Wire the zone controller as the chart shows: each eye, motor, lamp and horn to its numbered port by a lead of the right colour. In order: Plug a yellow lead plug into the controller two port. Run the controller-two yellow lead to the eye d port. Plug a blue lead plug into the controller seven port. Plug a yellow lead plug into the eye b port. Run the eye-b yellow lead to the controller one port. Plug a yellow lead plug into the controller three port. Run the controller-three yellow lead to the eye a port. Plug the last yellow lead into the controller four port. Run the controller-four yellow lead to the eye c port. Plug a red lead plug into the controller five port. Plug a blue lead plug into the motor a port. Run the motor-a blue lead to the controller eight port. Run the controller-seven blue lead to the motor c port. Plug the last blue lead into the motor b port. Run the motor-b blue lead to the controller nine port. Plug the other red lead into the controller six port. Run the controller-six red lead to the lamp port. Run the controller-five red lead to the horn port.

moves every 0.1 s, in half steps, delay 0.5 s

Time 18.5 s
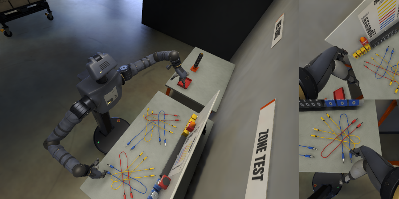C555 R439793294510577563556548433096t515488623i521606624m504606625r487607622l472604602e354760323 L575700432500600500418500557072t515512623i515395624m506456574r490460566l478461559e535701507

L508564480494472502500t500489499i500512487
L511584473492464503500t500491495i501512485
L511594470491458504500t500489488i501511488
L512598468491456504500t500488484i501510495
L512598468489456502500t500490487i501509499
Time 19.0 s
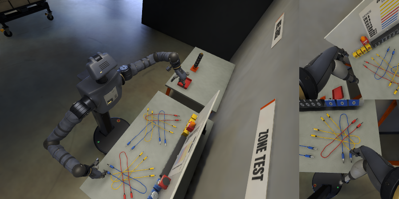C555 R439793294510577563556548433096t515488623i521606624m504606625r487607622l472604602e354760323 L575703431499600499415500552056t515504625i515410624m506456574r490460566l478461559e535702507

L512598468488456501500t501489493i501505500
L510598469490456500500t501491498i500504500e516520477
L510598469490456500500t501496499i500502500e519518468
L512598468489454498500i500502500
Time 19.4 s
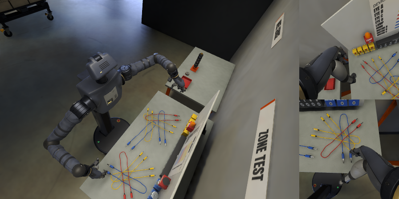C555 R439793294510577563556548433096t515488623i521606624m504606625r487607622l472604602e354760323 L577722425498600493404500527034t516490617i516425608m506456574r490460566l478461559e535706508

L512598468491454497500t500500499
L512598468491456497500t500497500
L512598468489456495500t500496500
L510598469491456494500t500499500i500502499
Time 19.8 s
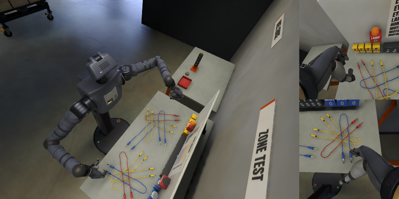C555 R439794294510577563556548433096t515488623i521606624m504606625r487607622l472604602e354760323 L580743418501599485400500495018t516477607i517432608m506456574r490460566l478461559e538710503

L510596469491456494500t501497499i501505498m500500498r500500498l501500499e518544434
L510596469491456494500t501500500i500501500m501500500r500500499l501500500
L512594468493458493500t500497499i500503499m500500499r500500499l500500499
L510594469493458493500t500499501i500498501m500500501r500500501l500500501
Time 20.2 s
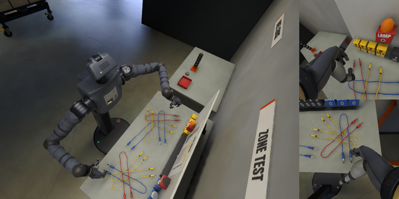C555 R439794294510577563556548433096t515488623i521606624m504606625r487607622l472604602e354760323 L583764411508597479407500463016t517476606i517433608m506456574r490460566l478461559e544717494

L511590470494458492500
L510588472494460492500m500500501e491552424
L508586473494462492500e488546426
L507580475495466493500
